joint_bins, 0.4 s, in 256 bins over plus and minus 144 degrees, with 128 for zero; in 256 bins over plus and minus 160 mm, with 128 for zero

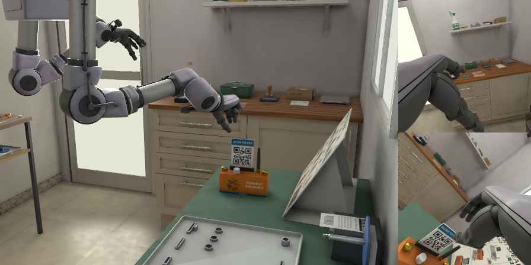R joints -11 -1 111 31 -41 -50, 487 -193 240, 51 5 -86, 72 51 46, 30, tips 15 25 124, 22 69 125, 5 69 125, -11 40 65, -27 38 59. L joints -15 9 140 -18 -62 56, 438 332 452, 62 -12 -77, -64 -65 -41, 96, tips 15 13 123, 26 -106 124, 5 -107 125, -16 -106 122, -40 -102 103. Torso joints 711. Base. Camera -324 -1162 550, 56 79 -26, 81 -58 -1

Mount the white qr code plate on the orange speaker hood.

done
